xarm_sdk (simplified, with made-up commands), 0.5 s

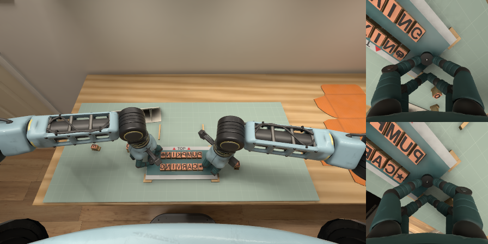R 323 -115 843, 0 0 -100, 69 -72 0, 17, tips 18 -16 130, 19 17 131, -19 6 127, -19 -4 127. L 349 127 843, 0 0 -100, -67 74 0, 17, tips 19 16 130, 19 -17 130, -19 -4 127, -19 6 127. Base. Head 0 57. Camera 122 0 1432, 54 0 -84, 0 -100 0
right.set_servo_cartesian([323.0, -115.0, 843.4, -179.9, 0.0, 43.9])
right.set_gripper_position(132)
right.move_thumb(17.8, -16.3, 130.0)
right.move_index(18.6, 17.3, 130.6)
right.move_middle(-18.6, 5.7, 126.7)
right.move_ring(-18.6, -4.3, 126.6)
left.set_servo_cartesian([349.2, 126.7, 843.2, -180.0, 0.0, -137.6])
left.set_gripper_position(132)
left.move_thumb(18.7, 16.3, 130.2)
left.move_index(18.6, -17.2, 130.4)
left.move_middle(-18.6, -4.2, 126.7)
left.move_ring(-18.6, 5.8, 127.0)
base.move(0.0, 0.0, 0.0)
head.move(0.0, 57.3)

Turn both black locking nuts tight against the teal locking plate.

right.set_servo_cartesian([320.0, -111.1, 842.9, -180.0, 0.0, 29.1])
right.set_gripper_position(18)
right.move_thumb(18.8, 7.7, 119.0)
right.move_index(17.6, -18.7, 108.6)
right.move_middle(-18.6, -17.4, 111.6)
right.move_ring(-18.6, 18.6, 111.5)
left.set_servo_cartesian([353.1, 123.0, 842.8, -180.2, 0.1, -151.6])
left.set_gripper_position(18)
left.move_thumb(18.2, -7.7, 118.8)
left.move_index(18.6, 18.5, 109.9)
left.move_middle(-18.6, 18.8, 111.2)
left.move_ring(-18.6, -18.1, 111.0)
